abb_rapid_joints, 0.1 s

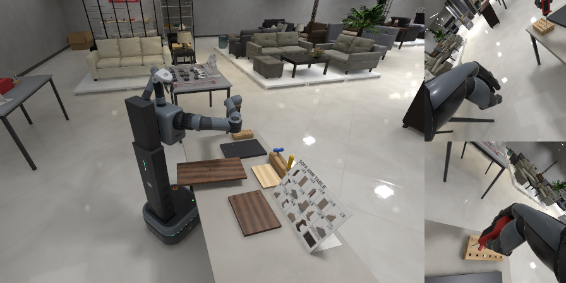R joints 57 74 -52 109 76 -56 19, 630 -215 941, 1 -2 -100, 86 51 0, 35, tips 18 23 123, 26 75 124, 6 75 125, -15 69 121. L joints 17 56 31 121 78 -110 0, 463 405 1070, -1 0 -100, -90 43 1, 11, tips 17 -33 124, 25 -60 125, 6 -61 125, -14 -60 121. Torso joints 574. Base. Camera -775 -1128 1799, 64 53 -56, 63 -77 -1
T_ROB_R: MoveAbsJ [57.0,73.9,-52.4,109.0,75.9,-56.4,18.6], vmax, fine, tool0;
T_ROB_R: g_MoveTo 35.1;
T_ROB_R: Set_thumb [18.1,23.0,123.1];
T_ROB_R: Set_index [26.1,74.7,124.5];
T_ROB_R: Set_middle [5.6,74.6,125.0];
T_ROB_R: Set_ring [-14.5,68.6,121.1];
T_ROB_L: MoveAbsJ [17.1,55.6,31.2,121.3,78.4,-110.1,0.3], vmax, fine, tool0;
T_ROB_L: g_MoveTo 10.9;
T_ROB_L: Set_thumb [16.8,-33.2,123.6];
T_ROB_L: Set_index [24.7,-60.4,124.7];
T_ROB_L: Set_middle [5.6,-60.9,125.1];
T_ROB_L: Set_ring [-13.8,-60.5,120.8];
Set_torso [573.9];
Set_base [0.0,0.0,0.0];

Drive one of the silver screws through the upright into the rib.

T_ROB_R: MoveAbsJ [56.6,73.9,-52.6,109.1,75.6,-56.1,18.6], vmax, fine, tool0;
T_ROB_R: g_MoveTo 20.5;
T_ROB_R: Set_thumb [23.1,68.0,102.1];
T_ROB_R: Set_index [24.1,45.5,115.1];
T_ROB_R: Set_middle [5.6,54.6,117.0];
T_ROB_R: Set_ring [-15.5,68.6,121.1];
T_ROB_L: g_MoveTo 10.8;
T_ROB_L: Set_thumb [17.1,-33.2,123.4];
T_ROB_L: Set_index [24.6,-60.6,124.8];
T_ROB_L: Set_middle [5.6,-60.7,125.0];
T_ROB_L: Set_ring [-14.1,-60.4,120.8];
Set_base [0.1,0.0,0.0];
